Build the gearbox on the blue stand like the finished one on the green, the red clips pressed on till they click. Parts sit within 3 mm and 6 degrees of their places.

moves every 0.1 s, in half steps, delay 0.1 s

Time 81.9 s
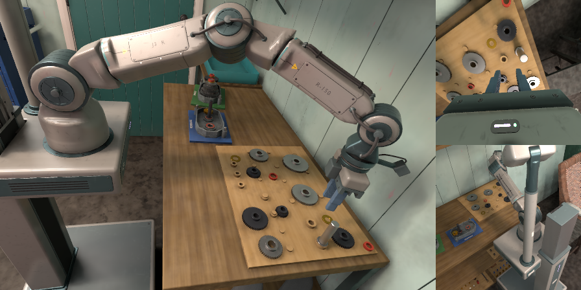C536 R588608340500600500478500402033e512531379

R525518461
R512510481500502500500
R505502493
hold
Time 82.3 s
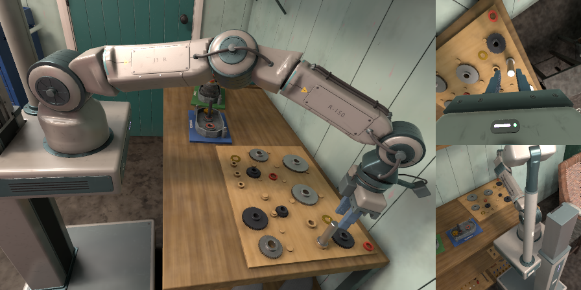C536 R592611334499600500476500403033e514538372

hold
R518492488497500492500
R537486474495502485500
R544488467495504476500
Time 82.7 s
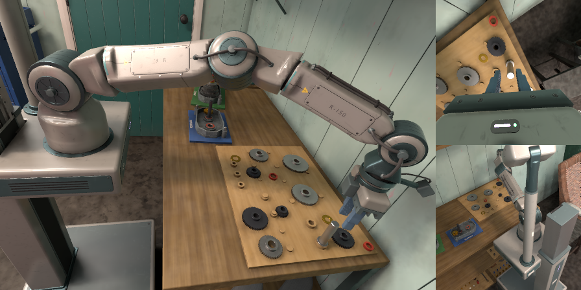C536 R596609332505600498475499403033e514538370

R550494464493504471500
R551496465491504466500
R551500465491504466500e501494507
R543504470493504475500
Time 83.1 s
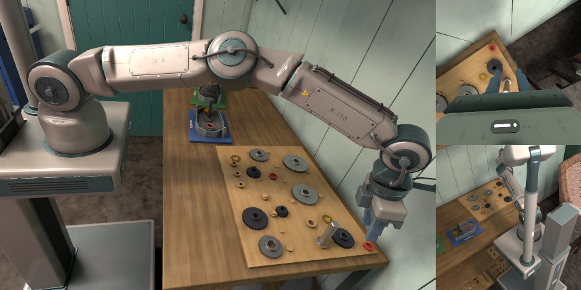C536 R606608324527596492473500404033e513537369

R532510476496502488500
R519508486
R506504496499500497500
hold
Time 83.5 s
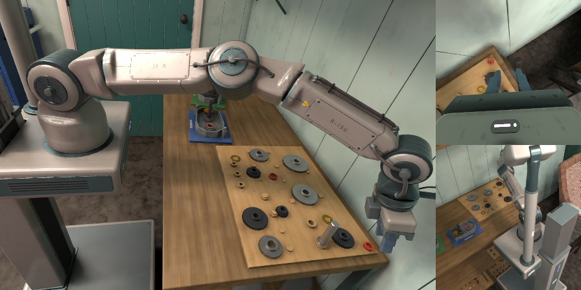C536 R611610321533594490472500404033e514541366

hold
R483494510502500505500
R462488523505498513500
R450490531506496522500
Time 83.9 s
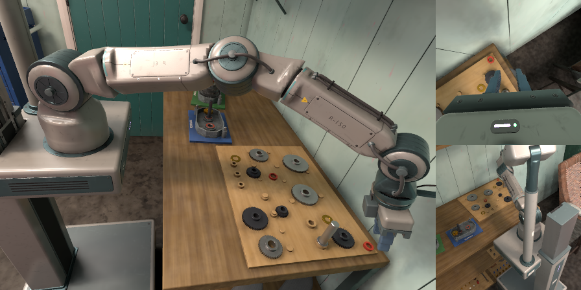C536 R607609323529595492472500404033e513537369

R446500531507496531500
R444506531509498534500
R443506532509498534500
R452510527507498525500
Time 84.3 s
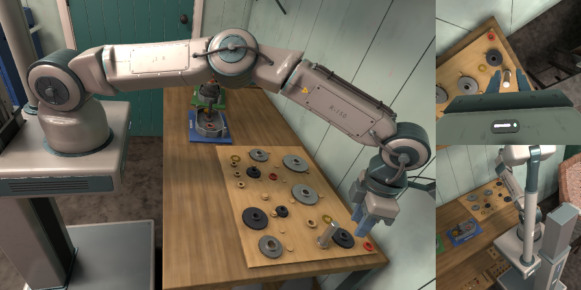C536 R595609330507600498474500403033e513537370

R465514522503498514500
R479508513
R492502503501500503500
hold
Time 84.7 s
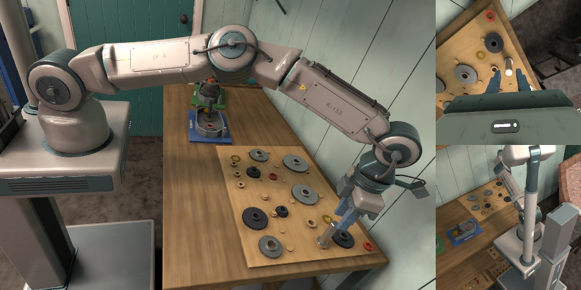C536 R590611333501600499475500403033e513535373

hold
R496506500
R493512501
R496518500
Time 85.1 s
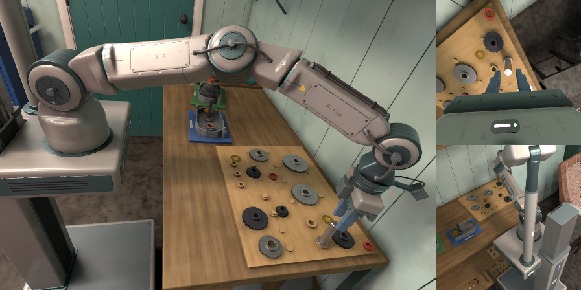C536 R590612333500600500475500403033e513535373

R497522501
R500530500
R500534500
R500530500e505518504
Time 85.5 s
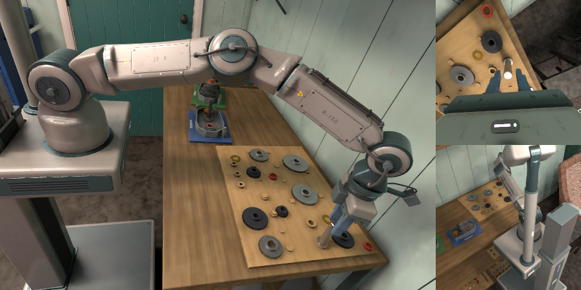C536 R589617333500600500475500403033e514537373

R500520500e504516506
R500510500
hold
hold
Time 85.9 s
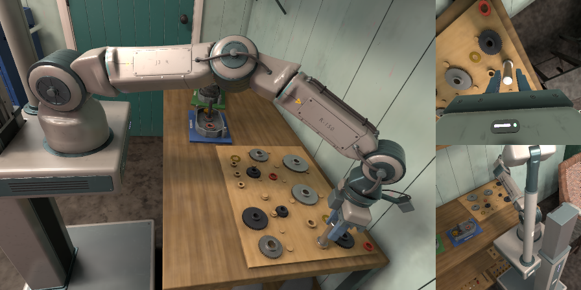C536 R589621333500600500475500403033e514540374

hold
R500500500500500500467
hold
R500500500
hold
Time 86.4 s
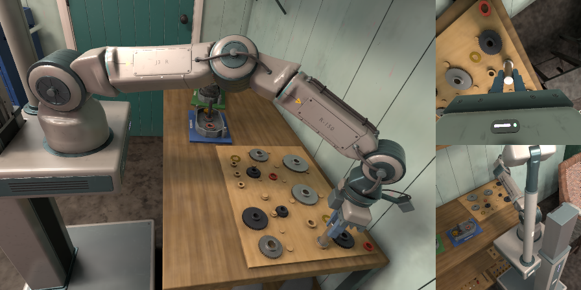C536 R589621333500600500475500403020e514540374

R500496500
R499474502
R494448510500498500500
R476440536500492500500
R458448565500486500500
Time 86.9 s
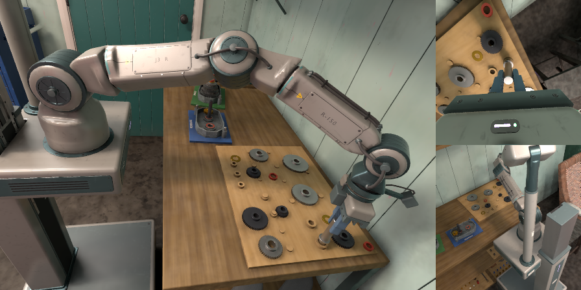C536 R589616334500600500475500403020e513537375

R447466586500484500500
R440484592500482500500
R439496594500480500500e456442579
R439498594499480502500
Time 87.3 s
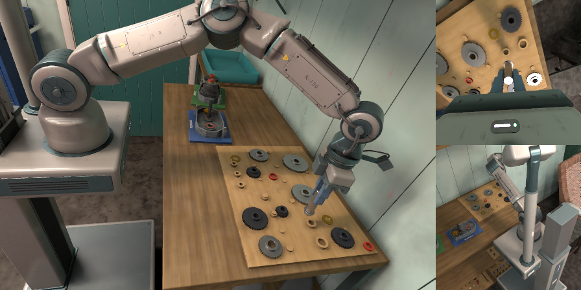C536 R577609353501600500489500401020e503517395

R439496594499478502500
R439496594500476500500
R439498594500476500500
R439498594499476502500e446462551
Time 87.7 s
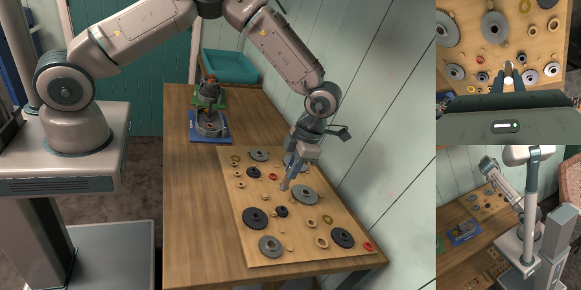C536 R566609371501600500504500400020e495509405

R439498594499476502500e447466549
R439498594502476501500e445468542
R440496592502476501500
R440496592500476500500
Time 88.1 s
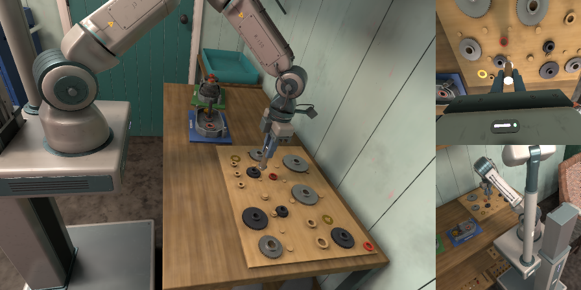C536 R551609394501600500524500403020e480499417

R439498594500476500500
R439498594500476500500
R440498592500476500500
R439498594499476502500e447488532
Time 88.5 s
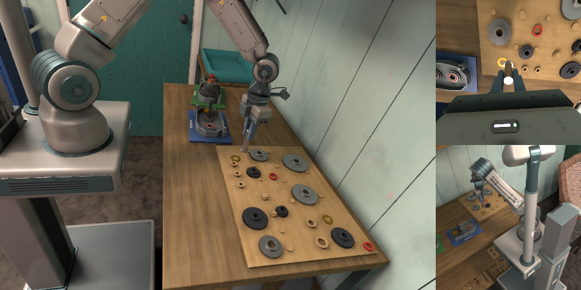C536 R538609414501600500541499409020e468494422

R440498592499478502500e449492533
R442498593502480501500e452492527
R440496592502480501500
R440498592500480500500
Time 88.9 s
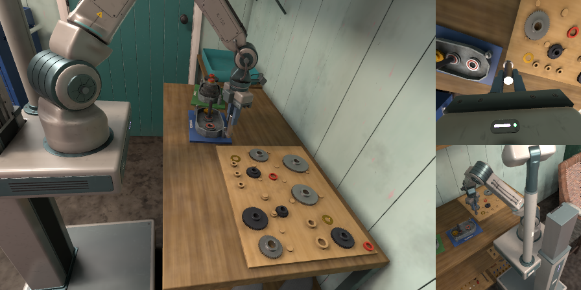C536 R527609432500600500554500416020e460492428

R443504589500482500500
R449510580500486500500
R463518556500490500500
R477526534
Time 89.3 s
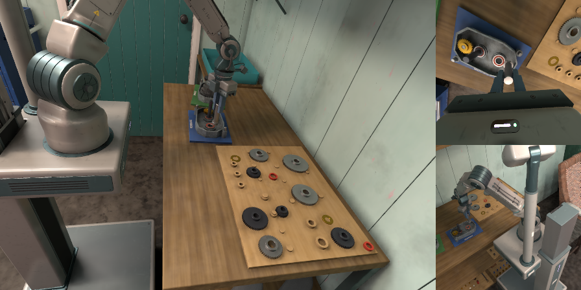C536 R514610453500600500565499424020e450493434

R492518514
hold
hold
hold
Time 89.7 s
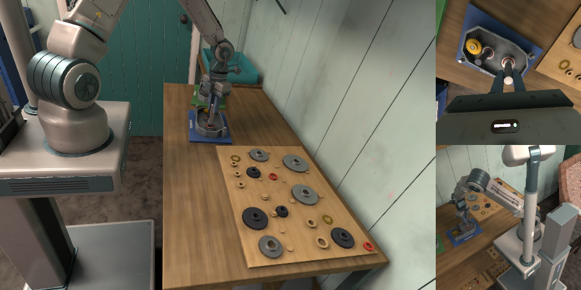C536 R512613456500600500566499425020e450494435

hold
R498504499
R498510499
R498514499
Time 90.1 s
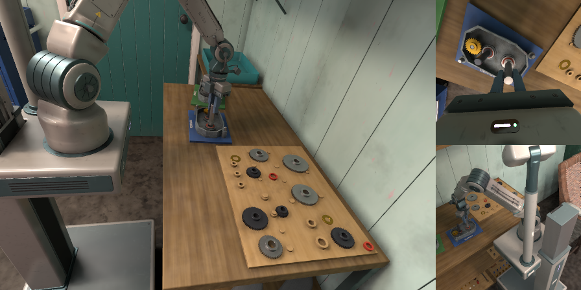C536 R512615455500600500566500425020e451495436

R501512498
R501514498
R500518500e504512510
R500512500e502510512
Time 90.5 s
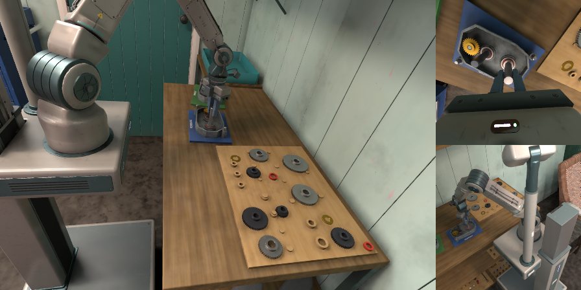C536 R512618455500600500566500425020e452497437

hold
hold
hold
R498506499500500500510
R498506499500500500509
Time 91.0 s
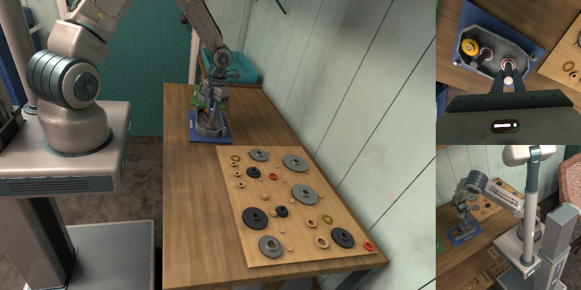C536 R512618455500600500566500425020e452497438

R500504500
hold
hold
hold
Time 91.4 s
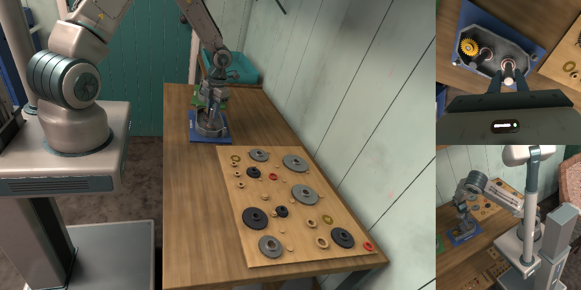C536 R512619455500600500566500425029e452497438

R500474500
R501444498500500500516
R507418494500502500500
R519408491500506500500
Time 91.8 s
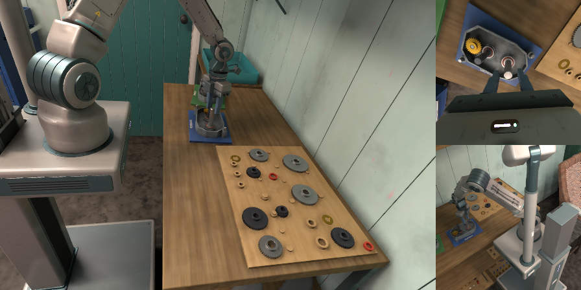C536 R512611455500600500566500425045e450494436

R545420480500510500500
R570442467500512500500e521498487
R588476457499514502500
R595504455499516502500
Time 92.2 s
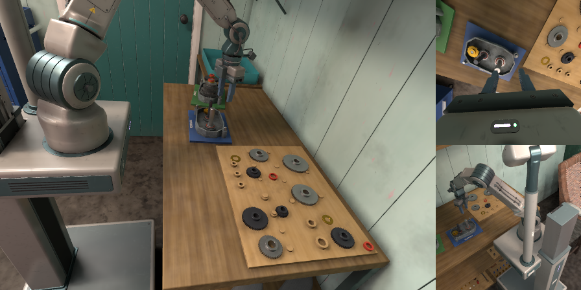C536 R525596448500600500559500419045e452491430

R595526453500518500500
R593538454501516498500
R592544456501516498500
R591546458500518500500e577562502
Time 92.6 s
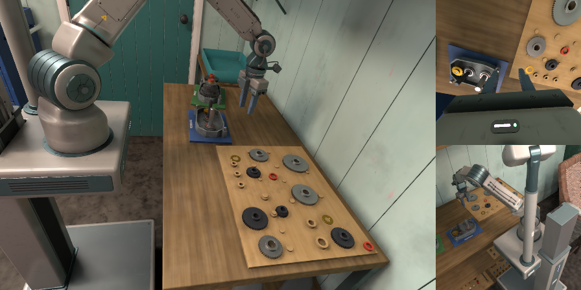C536 R543601440500600500550500413045e465498431

R589548457500518500500e574566499
R588548457501518498500e574566490
R588548455501516498500e575568482
R590548455501516498500e574574474
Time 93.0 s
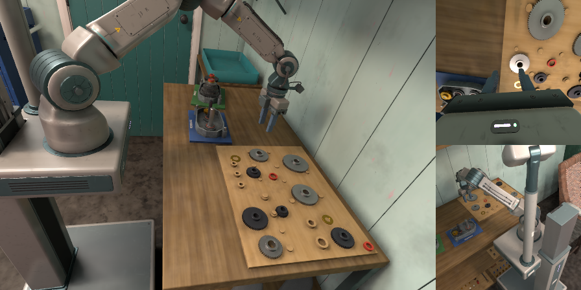C536 R565613429500600500536500407045e486516429

R589548457500516500500e572580467
R589546459500514500500e571586460
R584544459501512498500e564584455
R576544463501510498500
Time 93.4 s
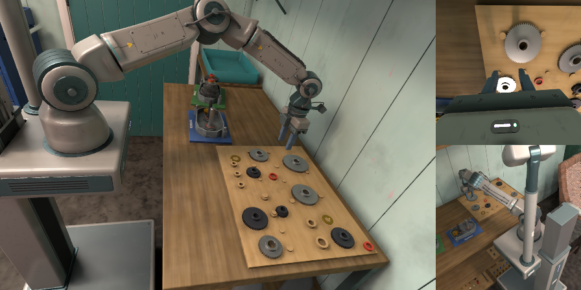C536 R584623420500600499526500403045e501534421

R557538472501508498500
R537532483
R518518493
R505506498
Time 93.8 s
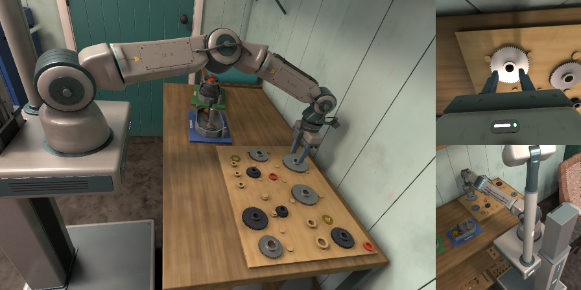C536 R593630415500600500522500403045e508546413

hold
hold
hold
hold
R503502499
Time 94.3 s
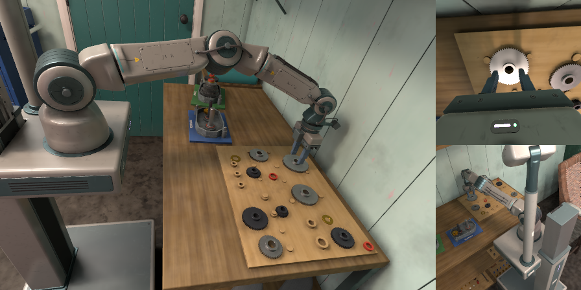C536 R593630415500600500523500403045e508546413

R506504496
R506512496
R503518499
R500518500
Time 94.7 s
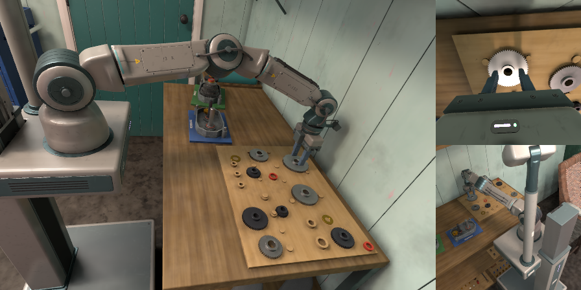C536 R594632415500600500523500403045e509549412

R500512500
R500506500
hold
hold
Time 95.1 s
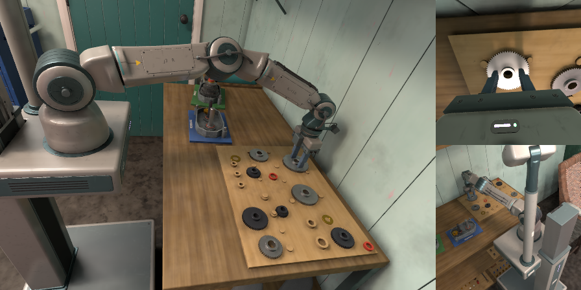C536 R594634415500600500523500403045e509550412

hold
R500498500502500501460
R500498500502500501460
R500500500500500500467
hold
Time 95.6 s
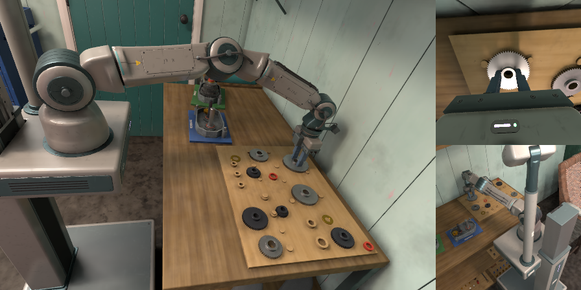C536 R594634415500600500523500403031e509550412

R495488502
R489466506
R470448515500496500500
R441444527500492500500
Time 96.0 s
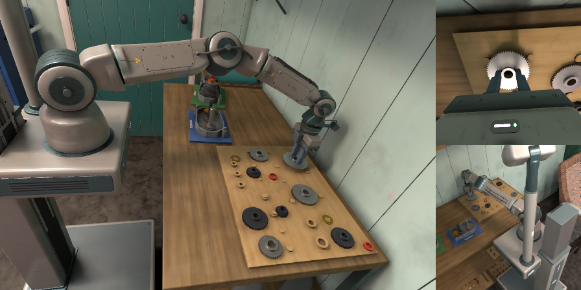C536 R591629416500600500524500403032e507543415

R418452540500488500500
R410458545500484500500e432412558
R408464544500484500500
R408466544500484500500
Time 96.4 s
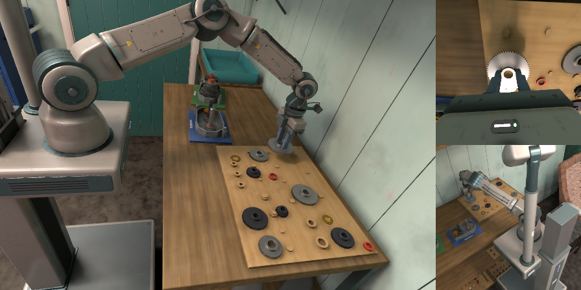C536 R573620425500600500534500406032e492523427

R405466545499482502500
R406466543499480502500
R408466544500482500500
R408466544500482500500
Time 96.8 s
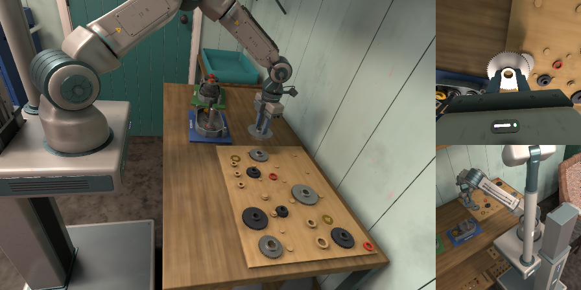C536 R553614435500600500546500411032e477508431

R408466544500482500500e427450515
R407466546499482502500
R407466546500482500500
R408466544500484500500
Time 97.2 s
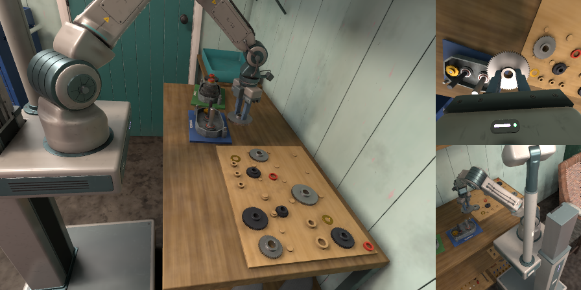C536 R535608444500600500557500418032e465500433

R411470541500486500500
R416478541499486502500
R430492533499490502500
R454508522
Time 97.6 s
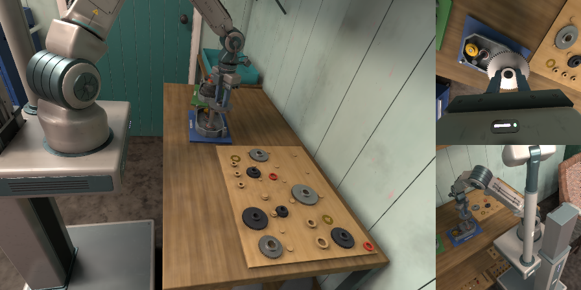C536 R515604454500600500566500424032e449490432

R476512511500498500500
R491506505
hold
hold
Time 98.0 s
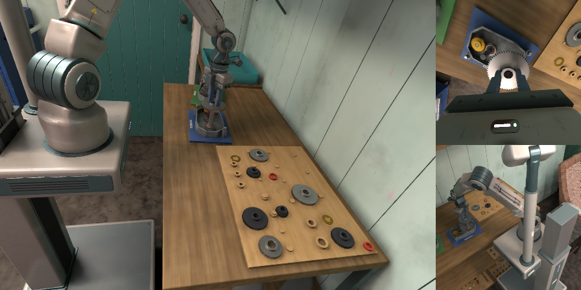C536 R512606455500600500566500425032e447491433

hold
R500504500
R498510499
R498514499
R501512498e502510510
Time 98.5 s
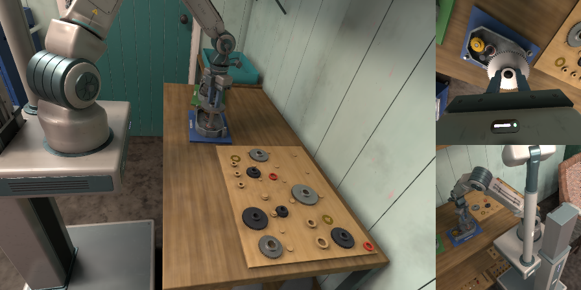C536 R511608456500600500566500425032e448492434

R501506498
hold
hold
hold
R500512500
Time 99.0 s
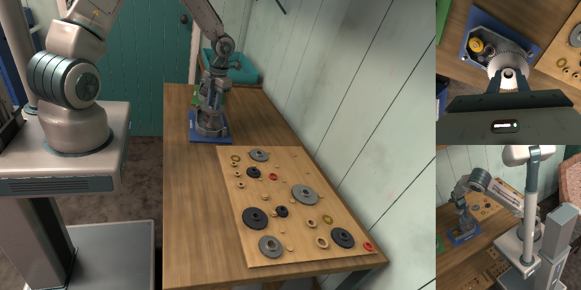C536 R512609455500600500566500425032e448493435

R500530500
R500546500
R500552500
R498550499
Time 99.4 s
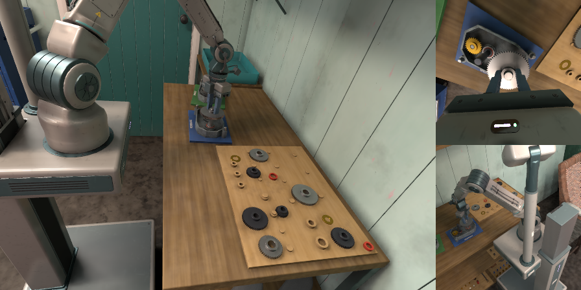C536 R512617456500600500566500425032e452497438

R498546499
R500534500
R500524500500500500510
R501512498500500500508
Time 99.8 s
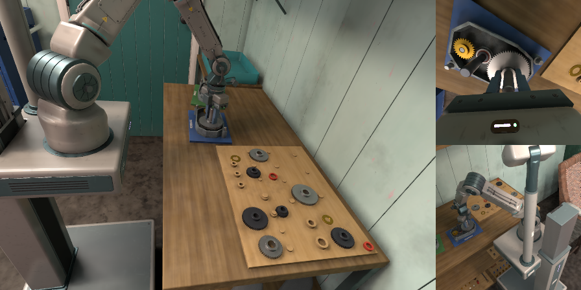C536 R512627456500600500566500425032e456502440

hold
hold
hold
hold
R498472499
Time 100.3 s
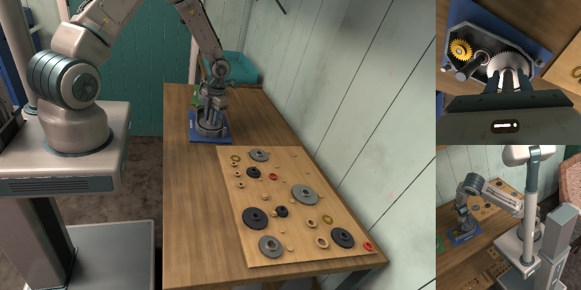C536 R512628455500600500566500425040e456502441

R498442499e471470486
R500416500e462458477
R503402497500502500500e460454466
R514400478500508500500e469454459
